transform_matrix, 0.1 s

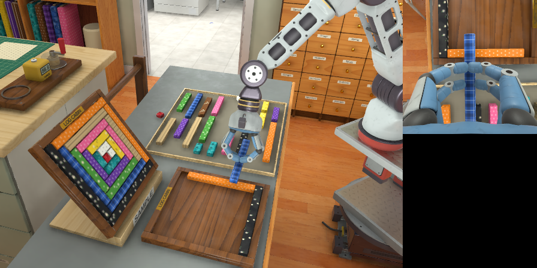R 919 -40 70, 31 29 -90, 70 -71 1, 0, tips 18 -9 130, 18 4 130, -18 16 131, -18 -16 131. Base. Camera 1444 629 758, -42 -70 -58, -87 50 2
matrix: 0.641 0.701 0.311 0.919 0.637 -0.713 0.294 -0.040 0.428 0.010 -0.904 0.070; gripper: 0.000; thumb: 0.018 -0.009 0.130; index: 0.018 0.004 0.130; middle: -0.018 0.016 0.131; ring: -0.018 -0.016 0.131
base: 0.000 0.000 0.000

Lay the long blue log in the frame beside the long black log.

matrix: 0.638 0.702 0.317 0.952 0.637 -0.712 0.296 0.009 0.433 0.013 -0.901 0.071; thumb: 0.018 -0.008 0.130; index: 0.018 0.001 0.129; middle: -0.018 0.012 0.129; ring: -0.018 -0.012 0.129
